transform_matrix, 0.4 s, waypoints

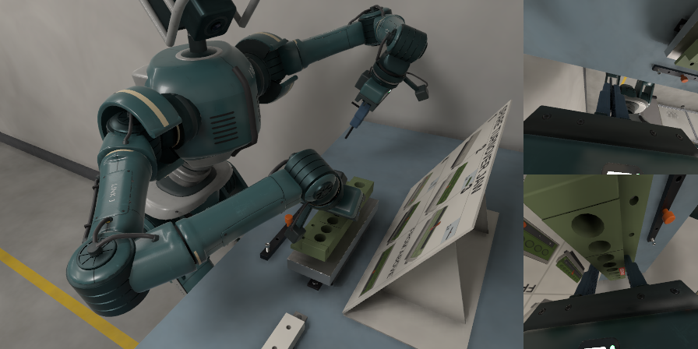R 404 -68 104, -1 64 -77, -100 -1 0, 45. L 331 179 171, -43 1 -90, 0 -100 -1, 5. Base. Camera 629 -627 586, -49 68 -55, 83 55 -6
right matrix: 0.010 -1.000 -0.008 0.404 -0.769 -0.013 0.639 -0.068 -0.639 0.000 -0.769 0.104; gripper: 0.045
left matrix: 0.901 0.004 -0.433 0.331 0.008 -1.000 0.009 0.179 -0.433 -0.011 -0.901 0.171; gripper: 0.005
base: 0.000 0.000 0.000

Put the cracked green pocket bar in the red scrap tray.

right matrix: -0.007 -1.000 0.005 0.406 -0.769 0.009 0.639 -0.116 -0.640 0.000 -0.769 0.143; gripper: 0.035
left gripper: 0.000
